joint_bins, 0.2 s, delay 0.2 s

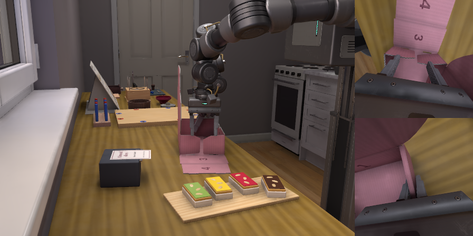R joints 78 15 -116 100 -63 -41 1, 519 -130 838, 42 -4 -90, -11 -99 0, 13. L joints 86 9 -112 84 -67 -1 67, 523 92 885, -1 0 -100, 99 -14 -1, 70. Torso joints 815. Camera 741 1196 1206, -11 -97 -23, -99 11 0

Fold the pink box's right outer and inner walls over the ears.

128 128 128 129 127 127 129 29 128 128 128 130 128 127 129 163 128
